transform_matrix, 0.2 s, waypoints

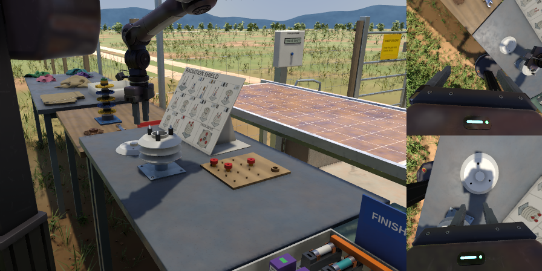R 461 -11 130, -1 -1 -100, 99 -11 0, 40. L 462 319 443, 0 0 -100, 0 -100 0, 110. Base. Camera -511 -593 440, 89 32 -32, 34 -94 0
right matrix: 0.115 0.993 -0.006 0.461 0.993 -0.115 -0.006 -0.011 -0.007 -0.005 -1.000 0.130; gripper: 0.040
left matrix: 1.000 0.000 -0.001 0.462 0.000 -1.000 -0.002 0.319 -0.001 0.002 -1.000 0.443; gripper: 0.110
base: 0.000 0.000 0.000

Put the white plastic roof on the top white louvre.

right matrix: 0.093 0.996 0.001 0.492 0.996 -0.093 -0.003 0.046 -0.003 0.001 -1.000 0.053
left matrix: 1.000 0.000 -0.001 0.462 0.000 -1.000 -0.001 0.318 -0.001 0.001 -1.000 0.443
